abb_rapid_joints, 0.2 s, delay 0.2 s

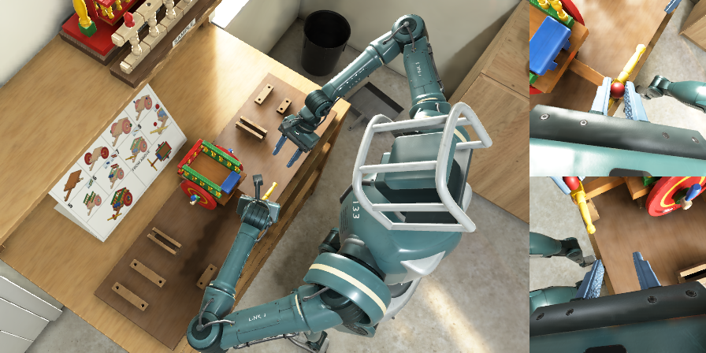R joints 94 55 -123 121 -91 30 -21, 379 -119 135, 10 56 -82, 98 -17 1, 46. L joints 59 45 -84 126 -124 58 12, 357 40 133, 18 -49 -85, -94 -34 -1, 21. Torso joints 465. Base. Camera 140 535 1547, 16 -37 -92, -84 -54 7
T_ROB_R: MoveAbsJ [94.1,55.5,-122.8,120.9,-91.4,30.3,-21.0], vmax, fine, tool0;
T_ROB_R: g_MoveTo 46.4;
T_ROB_L: MoveAbsJ [58.7,45.2,-84.0,126.4,-123.8,58.4,11.6], vmax, fine, tool0;
T_ROB_L: g_MoveTo 21.4;
Set_torso [465.3];
Set_base [0.0,0.0,0.0];

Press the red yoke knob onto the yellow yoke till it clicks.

T_ROB_R: MoveAbsJ [94.1,55.5,-122.9,121.0,-91.4,30.3,-21.0], vmax, fine, tool0;
T_ROB_L: MoveAbsJ [58.8,44.9,-84.1,126.2,-123.5,58.8,11.6], vmax, fine, tool0;
T_ROB_L: g_MoveTo 46.4;
Set_base [-0.1,0.0,0.0];
